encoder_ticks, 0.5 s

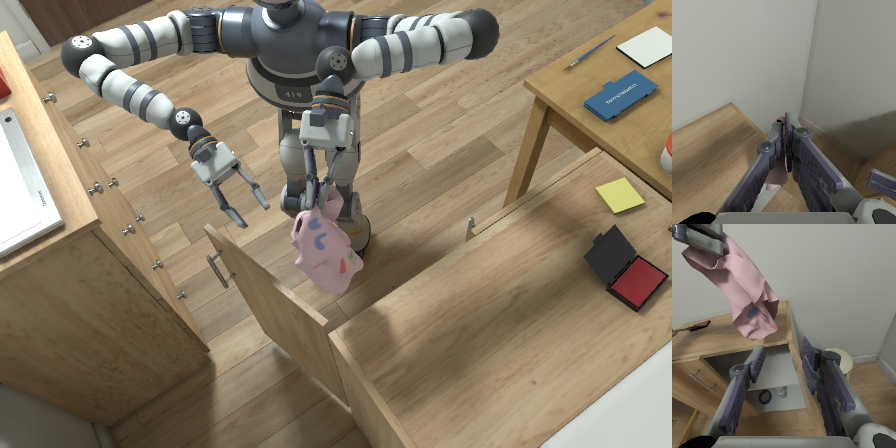R joints 132 39 64 121 24 24 101, 481 21 979, 61 71 -36, 68 -69 -23, 48. L joints 154 47 71 114 70 68 72, 524 188 1114, 87 -1 -50, -1 -100 1, 3. Torso joints 410. Camera 1015 395 1866, -50 -19 -84, -20 97 -10
3553,2497,2771,3428,2325,2324,3199,48,3797,2586,2856,3344,2842,2820,2867,3,410

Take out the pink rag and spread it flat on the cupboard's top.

3467,2418,2794,3494,2211,2701,3269,44,3738,2434,2927,3145,2855,2663,2749,5,409
